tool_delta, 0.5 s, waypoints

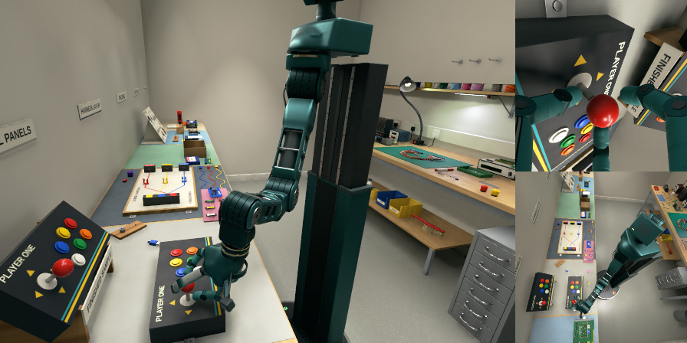R -142 455 498, -72 68 14, -66 -73 14, 48, tips 0 -32 152, 27 16 152, -28 16 152. Base. Camera 553, 1 33 94, 100 -4 0

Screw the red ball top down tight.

R499502502500592414501t500500500i500500500m500501500 B500500500
